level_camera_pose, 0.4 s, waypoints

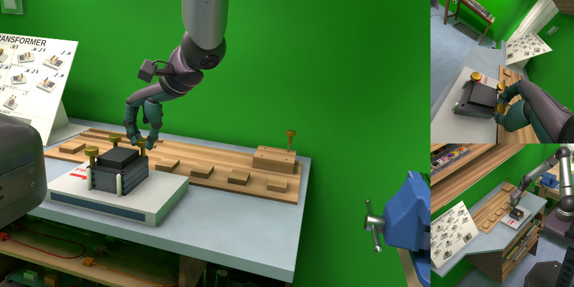R -131 249 670, -6 100 5, -82 -8 56, 17, tips 15 30 124, 24 61 125, 6 62 125, -10 43 56, -22 42 51. Base. Camera 361, 2 34 94, 100 -6 0
R467562418494600505418492556017t500500500i500500500m500500500r500500500l500500500 B500500500

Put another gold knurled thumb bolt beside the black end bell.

R467562417500600507495493600002t504521493i498490496m500490496r500500499
